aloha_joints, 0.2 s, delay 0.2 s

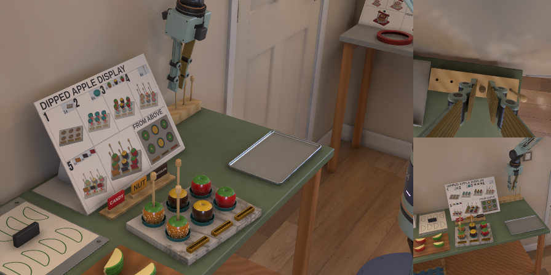R joints 8 36 96 -3 37 24, 874 -136 124, 16 -6 -98, -50 -87 -3, 22. Torso joints 39. Base. Camera 687 1727 918, 4 -88 -47, -100 -6 3
[0.146, 0.635, 1.682, -0.058, 0.654, 0.421, 0.12, 0.039, 0.000, 0.000, 0.000]

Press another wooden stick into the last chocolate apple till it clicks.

[0.146, 0.638, 1.684, -0.058, 0.649, 0.421, 0.00, 0.039, 0.000, 0.000, 0.000]
